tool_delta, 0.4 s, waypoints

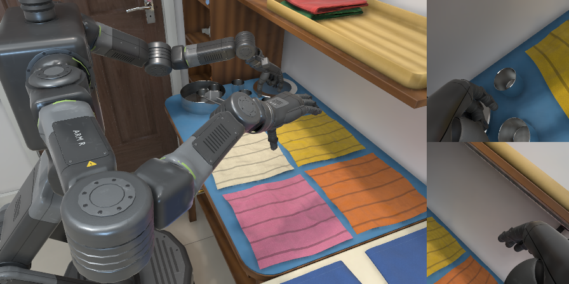R 163 449 637, 39 86 32, 66 -50 56, 96, tips 15 -12 123, 21 106 124, 4 106 125, -13 107 122, -28 104 102. L 193 625 1116, 0 100 0, -91 0 -42, 46, tips 14 -5 125, 15 -89 125, 6 -43 74, -10 -40 66, -21 -39 60. Base. Camera 1470, -2 61 79, 100 3 0

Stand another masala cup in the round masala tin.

R500500500500500500500 L500500541500500500504t500503500i500497500m500500499l500500500 B500500500
